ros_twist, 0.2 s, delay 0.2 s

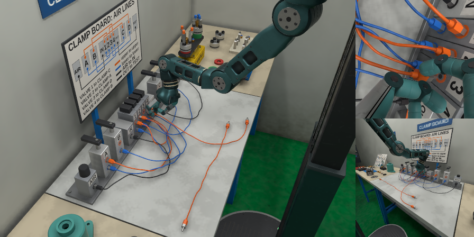R 554 -38 80, 43 30 -85, 90 -10 41, 24, tips 0 29 103, 14 8 136, -14 8 136. Base. Camera 29 923 973, 31 -71 -64, -92 -40 0

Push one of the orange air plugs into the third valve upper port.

twist: {linear: {x: 0.004, y: -0.001, z: 0.002}, angular: {x: -0.01, y: 0.02, z: 0.00}}
gripper: {position: 0.009}
thumb: {thumb_x: 0.000, thumb_y: 0.000, thumb_z: 0.000}
index: {index_x: 0.000, index_y: 0.000, index_z: 0.000}
middle: {middle_x: 0.000, middle_y: 0.000, middle_z: 0.000}
cmd_vel: {linear: {x: 0.000, y: 0.000}, angular: {z: 0.00}}
